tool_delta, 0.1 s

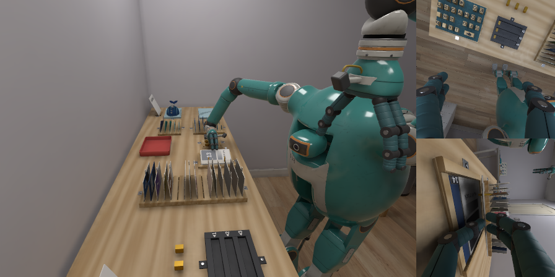R 36 532 1084, 9 21 -97, 1 -98 -21, 0, tips 0 -9 145, 12 8 146, -12 8 146. L 266 174 380, 0 100 0, -34 0 94, 126, tips 0 75 145, 12 -74 147, -12 -74 147. Base. Camera 580, 0 40 92, 100 0 0

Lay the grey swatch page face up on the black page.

R500505484501500500505t500499499i500501499m500501499 L500500500 B500500500
